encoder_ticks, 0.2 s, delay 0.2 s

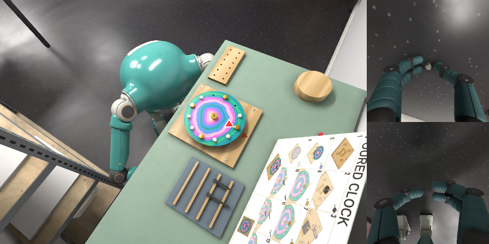R joints 87 58 -74 115 -129 76 -8, 451 -135 229, 1 1 -100, 0 -100 -1, 15, tips 0 -17 130, 12 16 131, -12 15 131. L joints 69 59 -76 52 -105 34 -171, 457 479 19, -3 12 -99, -97 22 5, 21, tips 0 20 146, 12 -18 147, -12 -19 146. Torso joints 28. Base. Camera 777 -152 1594, -41 13 -90, 49 87 -10
3043,2705,1205,3354,584,2915,1955,15,0,-17,130,12,16,131,-12,15,131,2833,2724,1181,2644,851,2437,102,21,0,20,146,12,-18,147,-12,-19,146,28,0,0,2048

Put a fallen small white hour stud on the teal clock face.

3043,2705,1205,3354,584,2915,1955,15,0,-17,130,12,16,130,-12,15,130,2834,2718,1179,2638,850,2440,102,11,0,14,146,12,-13,147,-12,-15,146,28,0,0,2048
